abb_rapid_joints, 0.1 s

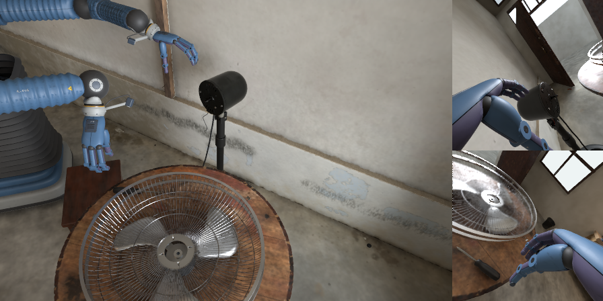R joints 0 113 13 100 79 -100 125, 632 -741 850, 3 0 -100, -33 -94 -1, 45, tips 15 12 144, 23 71 142, 6 72 142, -10 72 137. L joints 107 -1 -76 68 48 -44 49, 940 -361 912, 30 -41 -86, -75 45 -48, 116, tips 15 27 139, 23 -111 142, 6 -111 142, -10 -112 137. Torso joints 127. Camera 766 -1476 1616, 23 65 -73, 96 -29 5
T_ROB_R: MoveAbsJ [-0.4,112.7,13.3,100.2,79.0,-100.4,124.5], vmax, fine, tool0;
T_ROB_R: g_MoveTo 45.0;
T_ROB_R: Set_thumb [15.2,11.6,144.2];
T_ROB_R: Set_index [23.0,71.5,142.1];
T_ROB_R: Set_middle [5.9,71.6,142.0];
T_ROB_R: Set_ring [-10.4,72.2,137.4];
T_ROB_L: MoveAbsJ [106.6,-0.6,-75.8,67.5,47.9,-44.2,49.4], vmax, fine, tool0;
T_ROB_L: g_MoveTo 116.2;
T_ROB_L: Set_thumb [15.2,26.8,138.8];
T_ROB_L: Set_index [23.0,-110.9,142.2];
T_ROB_L: Set_middle [6.0,-110.9,142.1];
T_ROB_L: Set_ring [-10.5,-111.6,137.4];
Set_torso [126.9];

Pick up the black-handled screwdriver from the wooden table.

T_ROB_R: MoveAbsJ [-3.8,111.7,12.7,101.3,77.5,-97.8,127.4], vmax, fine, tool0;
T_ROB_R: g_MoveTo 45.2;
T_ROB_R: Set_thumb [15.3,12.1,144.1];
T_ROB_R: Set_index [22.9,71.6,142.1];
T_ROB_R: Set_middle [5.9,71.6,141.9];
T_ROB_R: Set_ring [-10.4,71.6,137.5];
T_ROB_L: MoveAbsJ [107.7,-1.8,-80.1,64.8,48.8,-36.8,50.6], vmax, fine, tool0;
